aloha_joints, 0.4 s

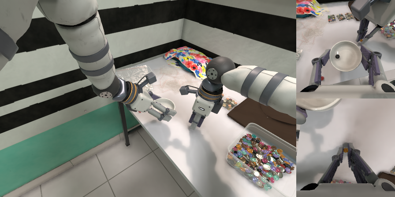R joints 103 9 86 63 88 80 -23, 507 -21 35, 2 7 -100, 98 -22 0, 12. L joints 148 -3 -4 113 -62 45 -157, 500 99 90, 52 -56 -65, -74 -68 0, 82. Torso joints 397. Camera 131 28 466, 70 24 -67, 33 -94 0
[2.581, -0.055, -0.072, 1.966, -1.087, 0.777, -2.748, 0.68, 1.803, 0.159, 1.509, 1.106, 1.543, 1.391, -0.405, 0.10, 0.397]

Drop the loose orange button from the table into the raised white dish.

[2.579, -0.055, -0.072, 1.965, -1.086, 0.778, -2.748, 0.66, 1.822, 0.309, 1.657, 1.322, 1.615, 1.258, -0.373, 0.08, 0.397]
